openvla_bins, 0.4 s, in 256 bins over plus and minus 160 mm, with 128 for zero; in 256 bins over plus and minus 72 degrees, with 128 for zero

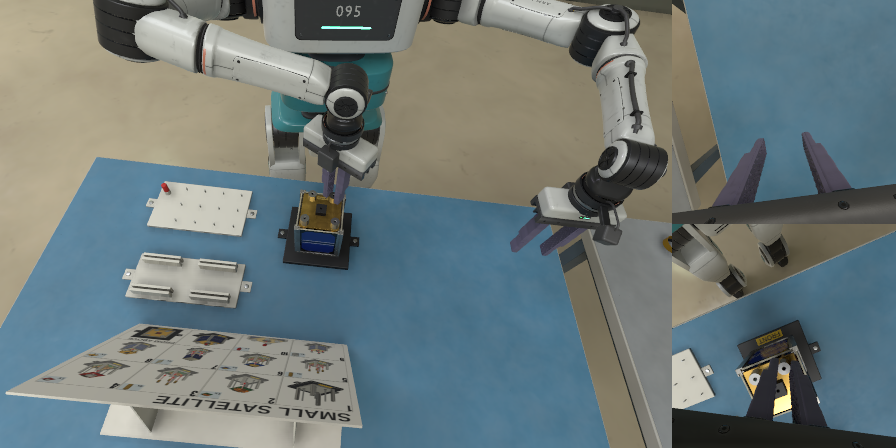R -5 -63 747, -8 51 86, 81 53 -24, 16. L 399 46 728, -8 51 86, -99 -11 -3, 52. Base. Camera 1603, 8 -51 -86

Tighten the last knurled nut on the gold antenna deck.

128 128 128 121 171 200 1 128 128 128 128 128 128 103 128 128 128
